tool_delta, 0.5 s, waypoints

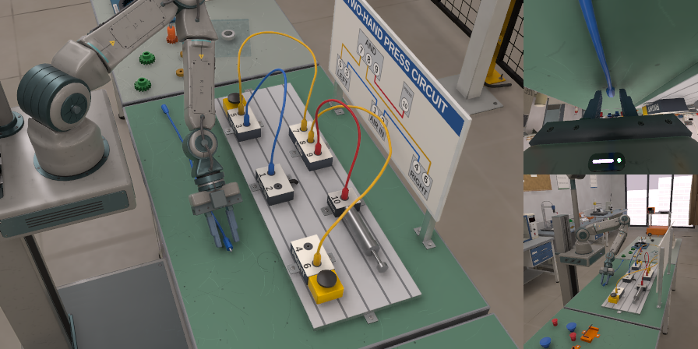R -78 1108 872, 27 69 -67, 93 0 38, 32. Camera 1928, 0 72 70, 100 0 0

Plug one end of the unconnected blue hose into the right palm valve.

R503499502500500500468
